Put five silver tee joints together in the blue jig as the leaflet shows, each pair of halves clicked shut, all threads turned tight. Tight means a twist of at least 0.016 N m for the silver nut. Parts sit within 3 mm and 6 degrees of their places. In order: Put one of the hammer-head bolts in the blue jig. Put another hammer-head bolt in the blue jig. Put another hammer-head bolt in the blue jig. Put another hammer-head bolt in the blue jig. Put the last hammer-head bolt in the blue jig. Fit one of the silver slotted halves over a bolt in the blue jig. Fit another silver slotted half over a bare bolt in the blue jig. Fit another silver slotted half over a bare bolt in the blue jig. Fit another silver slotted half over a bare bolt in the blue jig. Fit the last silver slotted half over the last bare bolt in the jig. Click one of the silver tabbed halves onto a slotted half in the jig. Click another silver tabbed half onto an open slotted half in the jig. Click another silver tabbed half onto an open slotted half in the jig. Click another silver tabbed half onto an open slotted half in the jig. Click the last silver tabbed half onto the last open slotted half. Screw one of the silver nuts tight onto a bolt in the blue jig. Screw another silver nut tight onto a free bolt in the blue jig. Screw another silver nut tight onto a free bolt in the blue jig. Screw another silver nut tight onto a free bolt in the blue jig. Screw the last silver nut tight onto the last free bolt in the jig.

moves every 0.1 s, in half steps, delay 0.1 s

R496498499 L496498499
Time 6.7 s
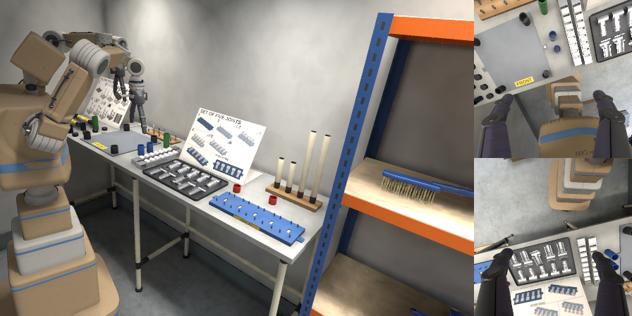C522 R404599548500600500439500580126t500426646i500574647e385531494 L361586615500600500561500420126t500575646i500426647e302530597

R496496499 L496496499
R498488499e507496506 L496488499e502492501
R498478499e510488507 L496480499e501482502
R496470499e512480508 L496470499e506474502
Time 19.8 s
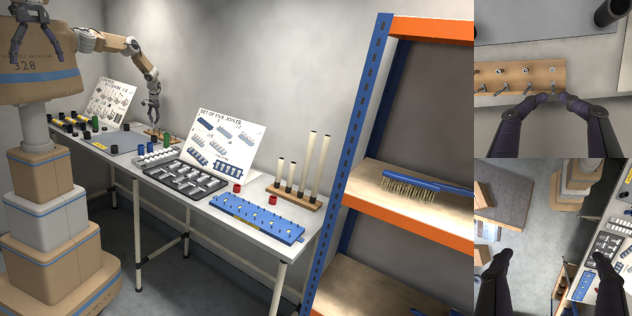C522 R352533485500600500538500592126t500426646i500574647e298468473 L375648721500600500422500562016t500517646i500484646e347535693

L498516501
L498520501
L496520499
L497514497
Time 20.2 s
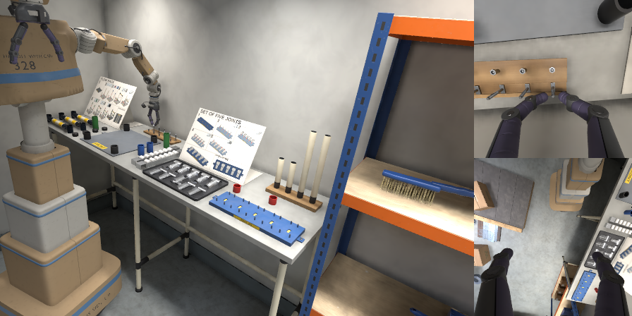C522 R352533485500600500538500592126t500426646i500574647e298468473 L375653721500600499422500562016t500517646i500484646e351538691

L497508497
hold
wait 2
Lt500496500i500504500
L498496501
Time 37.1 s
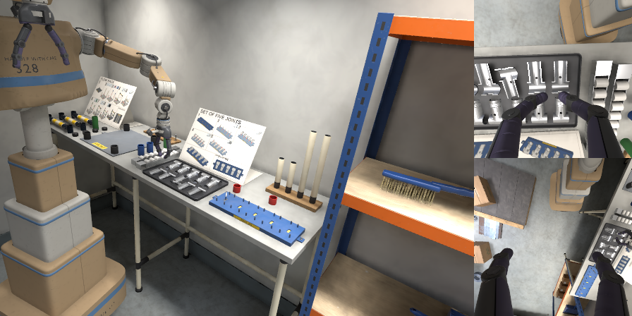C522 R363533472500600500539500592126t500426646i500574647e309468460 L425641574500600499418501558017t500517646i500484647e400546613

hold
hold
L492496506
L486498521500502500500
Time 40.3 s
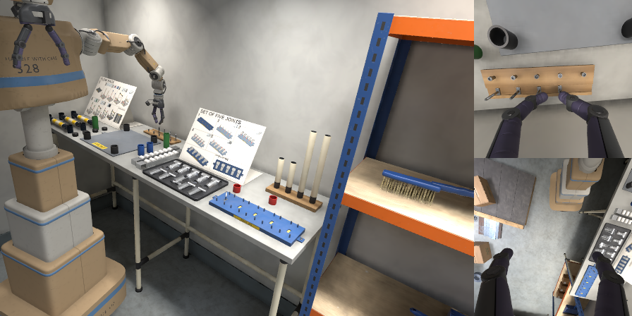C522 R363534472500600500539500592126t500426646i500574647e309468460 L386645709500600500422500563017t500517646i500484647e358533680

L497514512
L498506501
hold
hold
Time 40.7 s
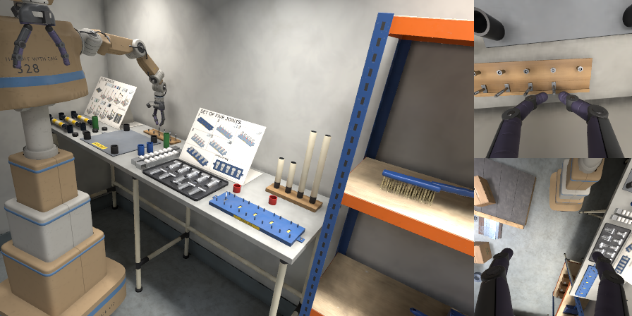C522 R363534472500600500539500592126t500426646i500574647e309468460 L385648712500600500422500563017t500517646i500484647e360536679

hold
hold
L497506503
L496516505
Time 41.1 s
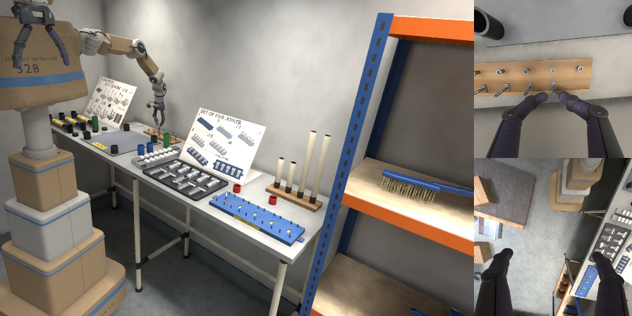C522 R363534472500600500539500592126t500426646i500574647e309468460 L386649712500600500422500562017t500517646i500484647e360537679

L495524503
L496524501
L496516499
L497508497
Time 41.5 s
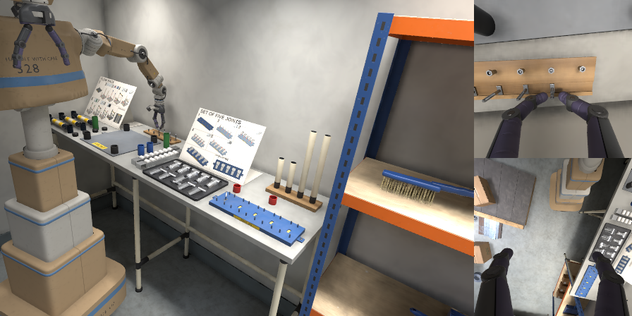C522 R363534472500600500539500592126t500426646i500574647e309468460 L385654713500600500422500563017t500517646i500484647e363542676

hold
hold
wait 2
Lt500495500i500505500
L498496499
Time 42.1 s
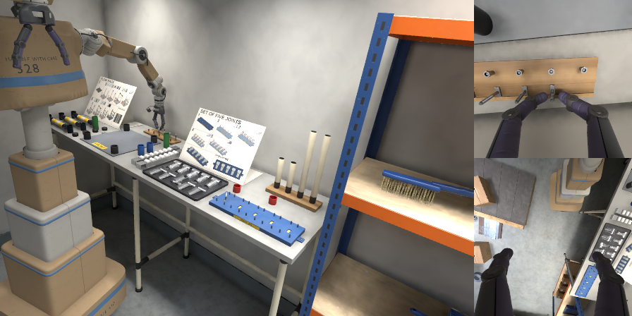C522 R363534472500600500539500592126t500426646i500574647e309468460 L385655713500600500422500563015t500516646i500484647e363542676

Lt500495500i500505500
Lt500495500i500506500
Lt500495500i500506500
Lt500495500i500506500
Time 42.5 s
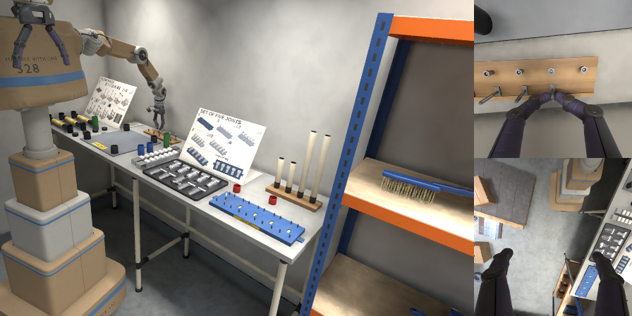C522 R363534472500600500539500592126t500426646i500574647e309468460 L385655713500600500422500563003t500510646i500490647e363543676

Lt500498499i500504498
Lt500496497i500509495
Lt500493496i500513493
Li500511494
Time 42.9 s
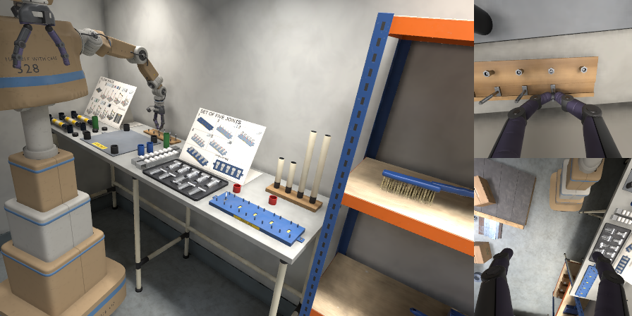C522 R363534472500600500539500592126t500426646i500574647e309468460 L385655713500600500422500563001t500510646i500492646e363543676

Lt500492497i500511495
L499494498
L499492498
Lt500495498i500508497
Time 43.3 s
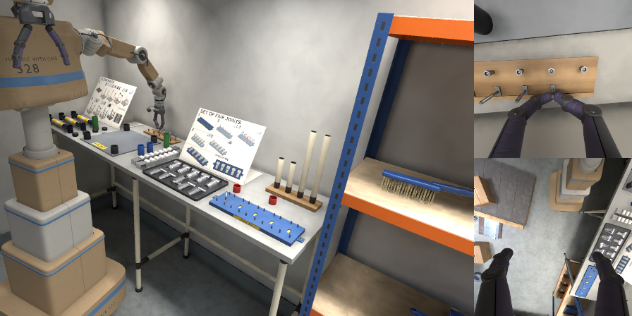C522 R363534472500600500539500592126t500426646i500574647e309468460 L386654713500600500422500563001t500509646i500492646e363542676

Lt500497499i500505499
Li500505498
hold
hold
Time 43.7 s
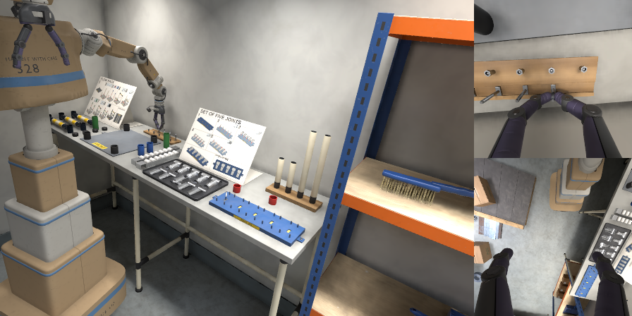C522 R363534472500600500539500592126t500426646i500574647e309468460 L386654713500600500422500563002t500510646i500491647e363542676

L496494499
hold
L497494497
hold
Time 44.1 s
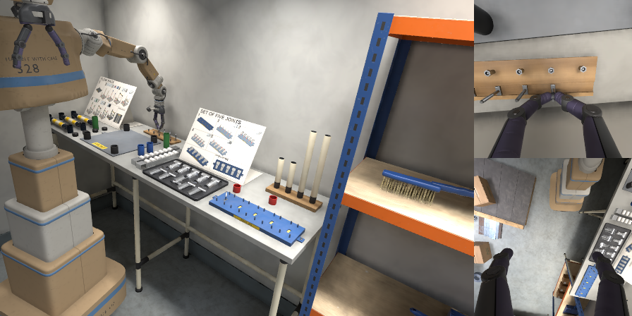C522 R363534472500600500539500592126t500426646i500574647e309468460 L385654713500600500422500563002t500510646i500491647e363542676

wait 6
Lt500498499i500503499
L497498497t500501500i500501500
Lt500502500i500498500
Lt500504500i500496500
L498498499t500507500i500492500
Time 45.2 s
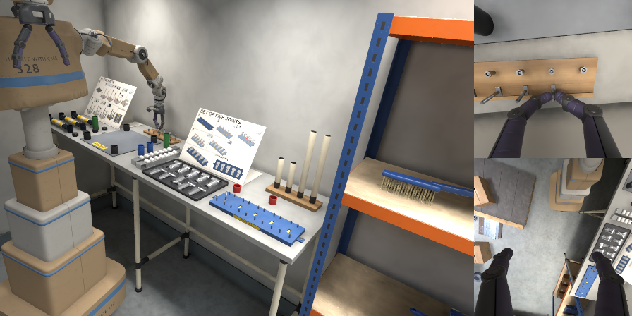C522 R363534472500600500539500592126t500426646i500574647e309468460 L385654713500600500422500563005t500512646i500490647e363542676

Lt500505500
Li500496500
hold
hold
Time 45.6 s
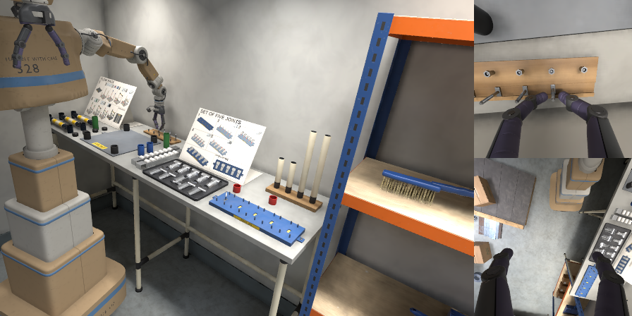C522 R363534472500600500539500592126t500426646i500574647e309468460 L385655713500600500422500563017t500517646i500483647e363542676

L493496494
L490496493
hold
hold
hold
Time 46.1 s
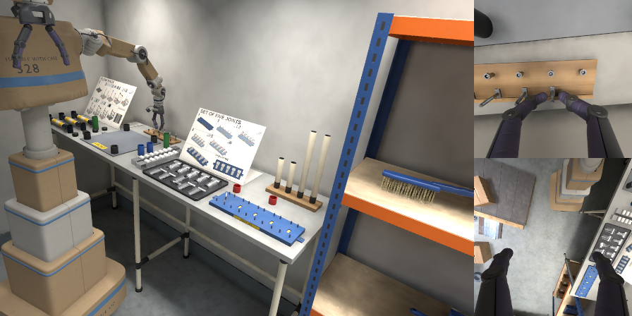C522 R363534472500600500539500592126t500426646i500574647e309468460 L384655712500600500422500563017t500517646i500483647e362541677

Lt500495500i500506500
hold
Lt500495500i500506500
Lt500495500i500506500
Lt500495500i500506500
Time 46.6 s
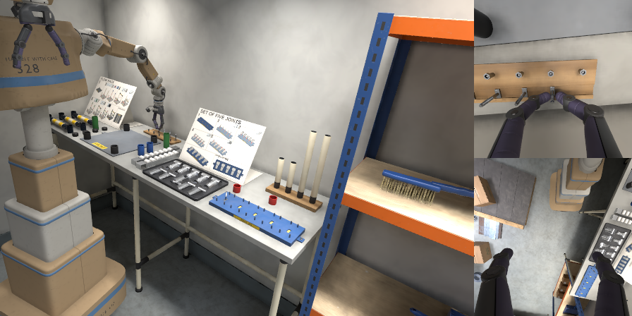C522 R363534472500600500539500592126t500426646i500574647e309468460 L384655712500600500422500563005t500511646i500490647e362542677

Lt500495500i500506500
Lt500498499i500504498
Lt500496498i500508496
Lt500493496i500512493
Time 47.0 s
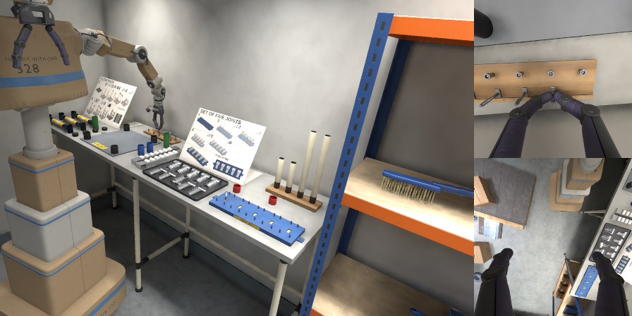C522 R363534472500600500539500592126t500426646i500574647e309468460 L384654712500600500422500563000t500509646i500492647e362542677

L497494497i500511495
L497492497t500495498i500508497
Lt500496498i500507497
Lt500495498i500508497
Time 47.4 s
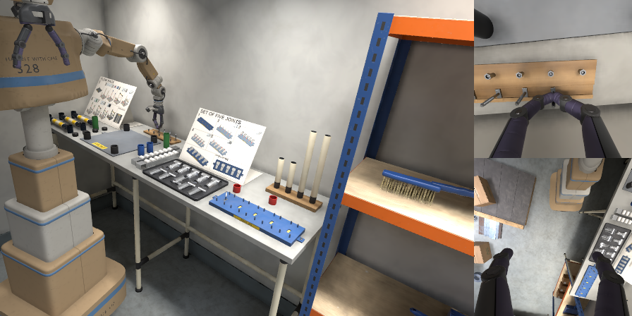C522 R363534472500600500539500592126t500426646i500574647e309468460 L384654712500600500422500563000t500507645i500496645e362541677

Lt500494497i500509496
hold
Lt500495497i500508496
Lt500501499i500500498
L499496498t500508500i500490500
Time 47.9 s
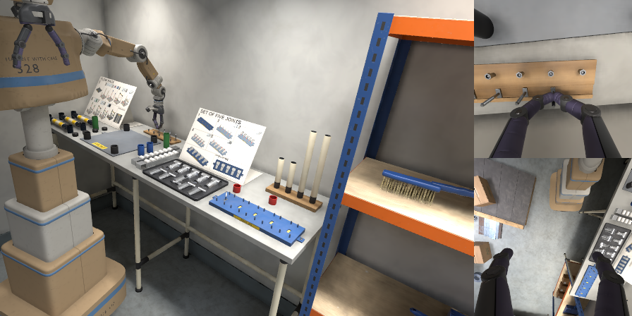C522 R363534472500600500539500592126t500426646i500574647e309468460 L384654712500600500422500563000t500508645i500495645e362541677

Lt500510501i500487501
Lt500508501i500489502
hold
Li500498500
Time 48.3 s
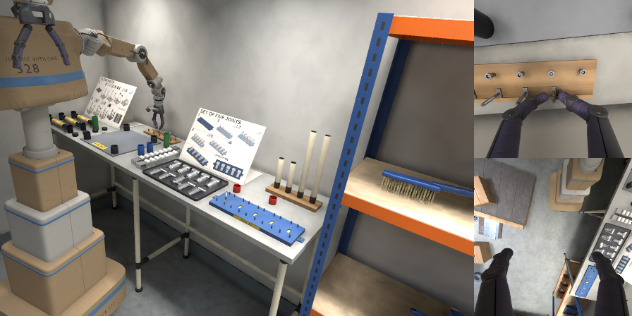C522 R363534472500600500539500592126t500426646i500574647e309468460 L385654712500600500422500563018t500518646i500483647e362541677

hold
Lt500499500
L496498499
hold
L498498499
hold
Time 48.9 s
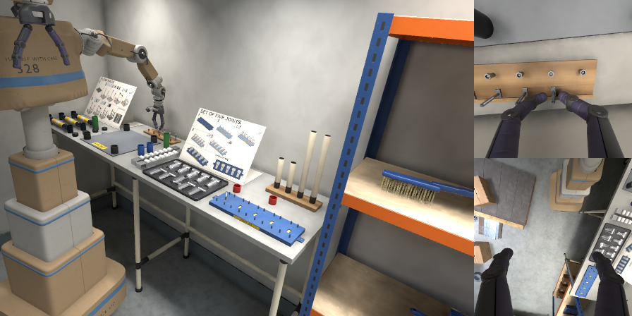C522 R363534472500600500539500592126t500426646i500574647e309468460 L384654712500600500422500563017t500517646i500483646e362541677

hold
hold
L498496501
L499496504
hold
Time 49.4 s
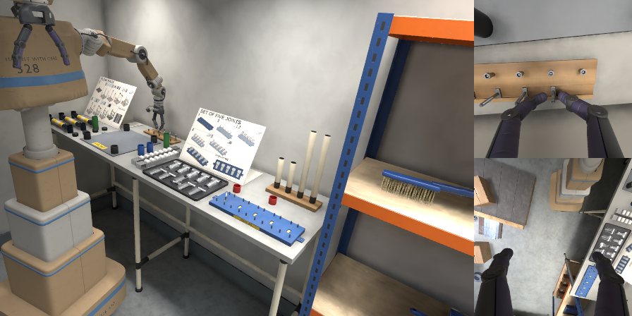C522 R363534472500600500539500592126t500426646i500574647e309468460 L385654713500600500422500563017t500517646i500483646e362542677

L500496500
hold
hold
Lt500495500i500504500
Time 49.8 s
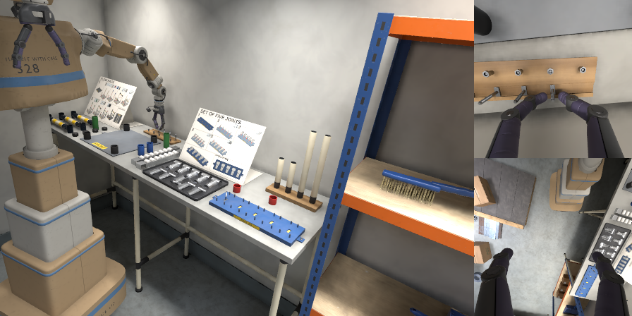C522 R363534472500600500539500592126t500426646i500574647e309468460 L385655713500600500422500563017t500517646i500483646e363542676

hold
Lt500495500
Lt500495500i500504500
Lt500495500i500504500
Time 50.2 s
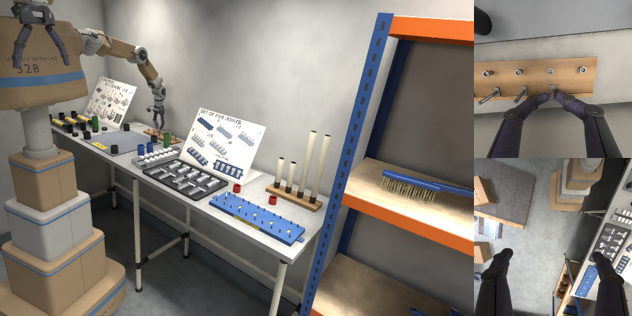C522 R363534472500600500539500592126t500426646i500574647e309468460 L385655713500600500422500563007t500511646i500487646e363542676

Lt500495500i500504500
Lt500499500i500501500
Lt500497498i500505498
Lt500494497i500510496
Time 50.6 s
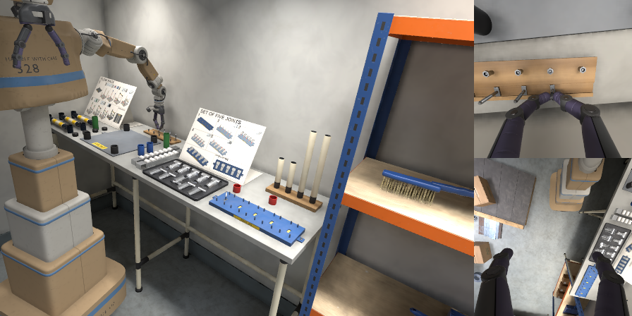C522 R363534472500600500539500592126t500426646i500574647e309468460 L385654713500600500422500563003t500508646i500489647e363542676

Lt500493496i500511495
Lt500493497i500511495
hold
hold
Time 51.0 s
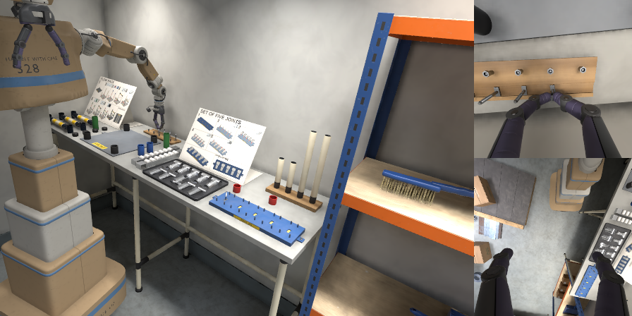C522 R363534472500600500539500592126t500426646i500574647e309468460 L385655713500600500422500563001t500508645i500490646e363542676

L497494497
L497492497
hold
hold
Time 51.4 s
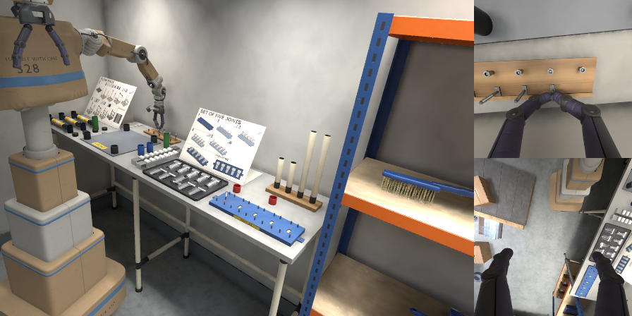C522 R363534472500600500539500592126t500426646i500574647e309468460 L385654713500600500422500563001t500508646i500490646e362542677

hold
L498484499
L499468498
L499450489
L500440477
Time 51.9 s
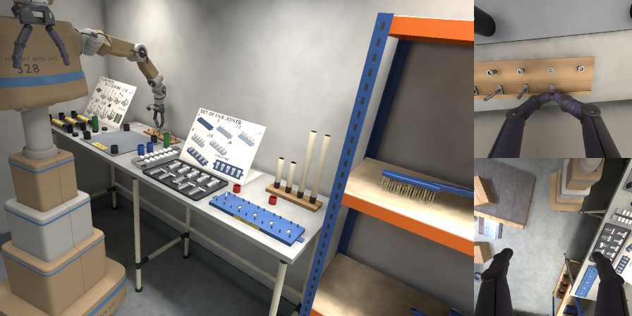C522 R363534472500600500539500592126t500426646i500574647e309468460 L385650713500600501422500563001t500508646i500490646e360536679

L505436454498500501500
L512436428
L516450411
L517466401
